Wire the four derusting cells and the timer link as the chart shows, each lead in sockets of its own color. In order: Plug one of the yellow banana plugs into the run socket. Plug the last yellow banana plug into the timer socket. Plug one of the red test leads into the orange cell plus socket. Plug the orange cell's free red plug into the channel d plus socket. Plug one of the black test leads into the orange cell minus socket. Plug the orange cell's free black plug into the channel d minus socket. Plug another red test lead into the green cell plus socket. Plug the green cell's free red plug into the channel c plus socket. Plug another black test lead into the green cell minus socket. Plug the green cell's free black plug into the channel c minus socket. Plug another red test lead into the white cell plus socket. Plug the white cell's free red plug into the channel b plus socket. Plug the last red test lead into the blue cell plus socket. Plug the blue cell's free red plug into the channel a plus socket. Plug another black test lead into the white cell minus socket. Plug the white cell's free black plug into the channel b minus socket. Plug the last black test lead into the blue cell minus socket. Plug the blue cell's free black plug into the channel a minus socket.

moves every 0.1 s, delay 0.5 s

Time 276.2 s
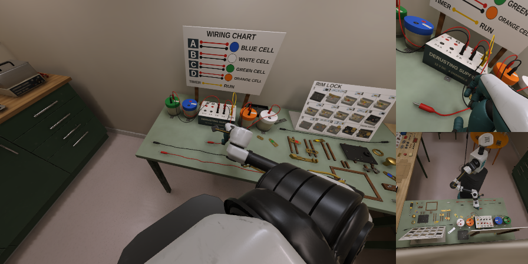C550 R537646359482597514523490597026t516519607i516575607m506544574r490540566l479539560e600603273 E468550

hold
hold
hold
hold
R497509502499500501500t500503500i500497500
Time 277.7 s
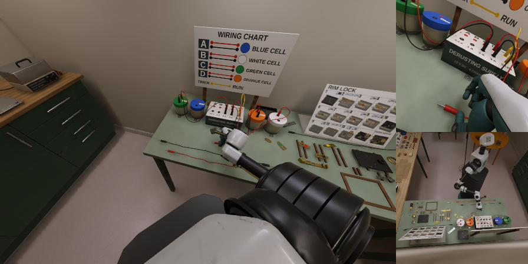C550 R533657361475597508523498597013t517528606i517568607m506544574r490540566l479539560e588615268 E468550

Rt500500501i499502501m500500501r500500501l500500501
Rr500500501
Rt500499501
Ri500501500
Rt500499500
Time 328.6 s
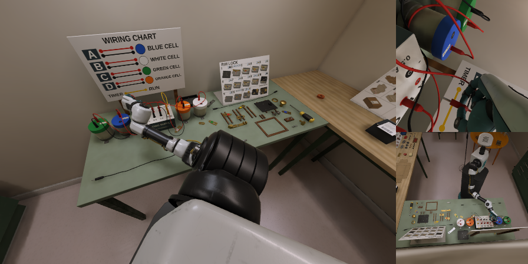C550 R412620405500528596400500500000t518536606i519556609m507545563r490543556l478542551e500621315 E432550

R501504499
hold
hold
hold
R501501499
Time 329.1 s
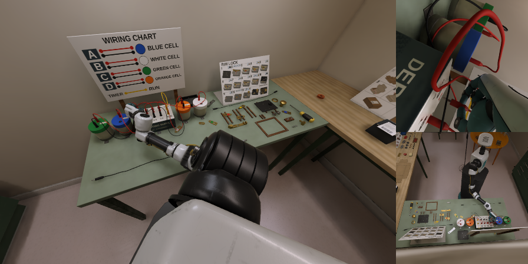C550 R411632404500528596400500500000t518536606i519556609m507545563r490543556l478542551e498622312 E432550

R501503498
R501507498
R501509498
R501509498
hold
hold
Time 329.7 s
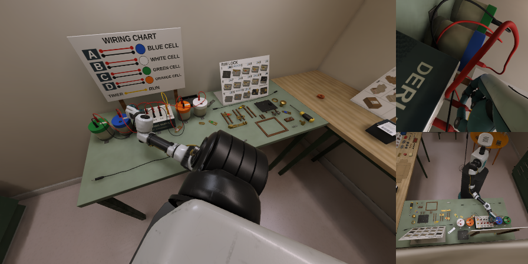C550 R411634405500528596400500500000t517536606i519556609m507545563r490543556l478542551e498623312 E432550

hold
R501504499t502509496i501490495
Rt500500499i500499500
R501502499t500498500i500502500
R500499499t500496500i500504500
R500496499t500495501i500505499
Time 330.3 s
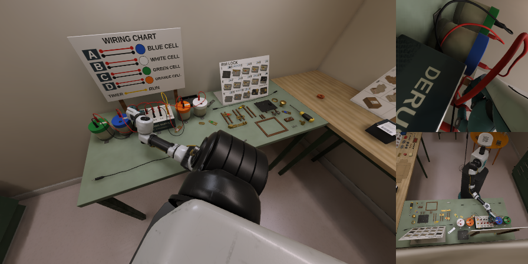C550 R411636405500527596400499500000t516536606i519556609m507545563r490543556l478542551e498623312 E432550

R500492499t500496500
R500483499t501500500i500503500m500499503r500498502l500499502
R500475500i499501500m500499506r500499504l501498503
R500478500m500500507r500498507l501498506
Rt501500500m500500506l500500504
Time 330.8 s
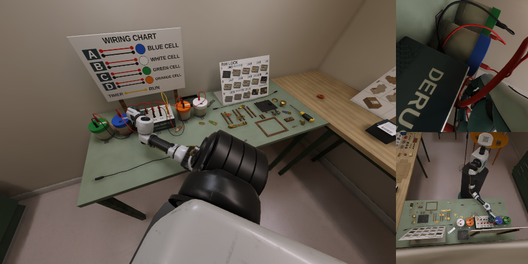C550 R411637404500528596400500500003t516533606i519559609m507545563r490543556l478542551e499623312 E432550

Rm500500506r500500504l500500503
Rm500500502r500500502l500500502
Rm500500502r500500502
Rt500505500i501494499m500500502r500499503l501499502
Rr500499502
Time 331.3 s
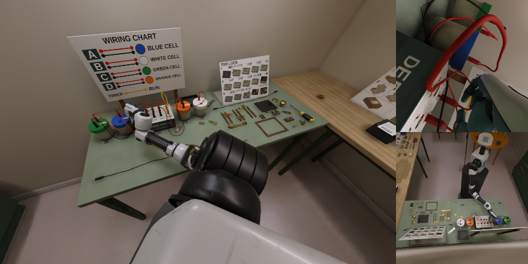C550 R411630405500528596400500500006t517532606i518562608m507544569r490541561l479540555e498622313 E432550

hold
Ri500495500
Ri500496500
Rt500496500i500496500
Ri501495499
hold
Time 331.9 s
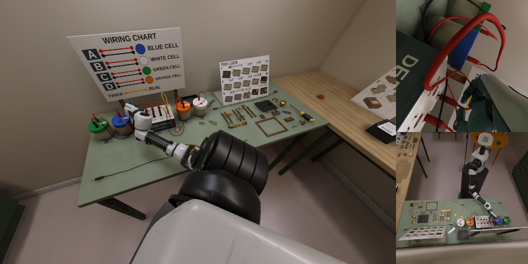C550 R411630405500528596400500500000t517535606i519558608m507543574r490540566l479539559e498622313 E432550

R500501499i501496499
R501507499t500504499i500498499m500500499
R501514498t502514494i502490493m500500497r500500498l500501498
R503520497t503524486i504482485r500500497l500500497
R503523497t505529479i506477478m500500497
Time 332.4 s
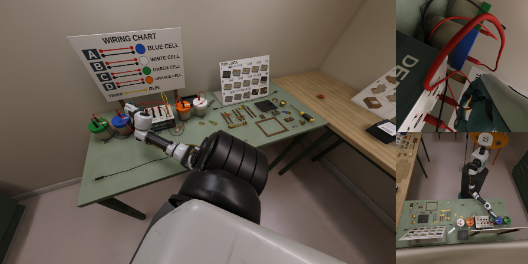C550 R411630405500528596400500500000t517534606i519552608m507543574r490540566l479539559e498622313 E432550

Ri506476478m500500497r500500497l501501498
R502512499i507476477m500500497r500500497l501501498
R501502501t505528478m500500497l501501498
R501497501498501498500t505528477i507475475m500500497r500500497l500500498
R500497501m500500497l500500498
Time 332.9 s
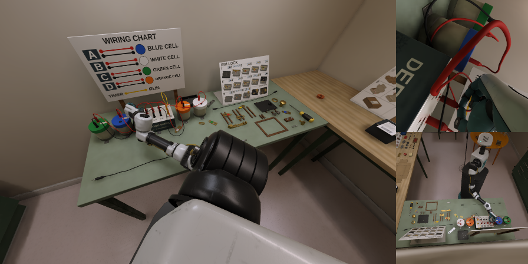C550 R410631405500526597400499500000t517537606i520549607m507544572r490540564l479539558e498622314 E432550

Rm500500497r500501497l500500498
Rm500500497l500501498
R501497498r500501498
Rt505525481i506477479m500501498r500501498l500501498
Rt504522483i505479482
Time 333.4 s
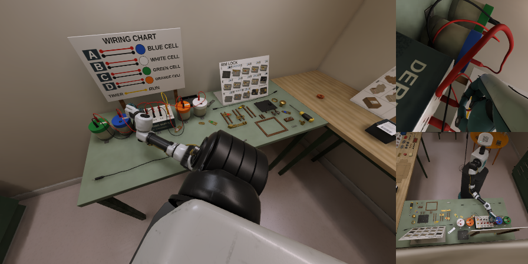C550 R411632405500528596400500500000t517538607i519550607m507544568r490540560l479540554e498622313 E432550

Rt503515489i504487488m500500501r500500501l500500501
R500497499t501499498i500506498m500498504r499500504l500499503
Rt499483500i497522500m499499509r500499508l501498507
Rt499481501i497525501m499500506l500499504
R500496496t499481501i497521501m499500506r500500504
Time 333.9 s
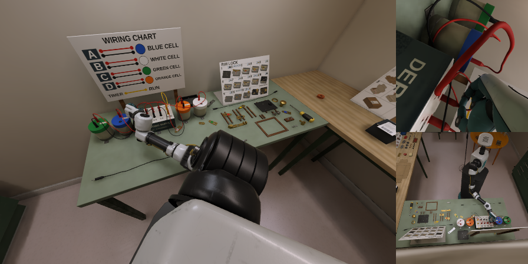C550 R411632405501528596400500500000t517538607i519550607m507544563r490542557l478541551e498622313 E432550

R500495493t500492500i499508500m500500504r500500502l500500502
R500494486t500498500i500501500r500500502
R500492480
R501490474499500500500l500500501
R502487469497500500500l500500501
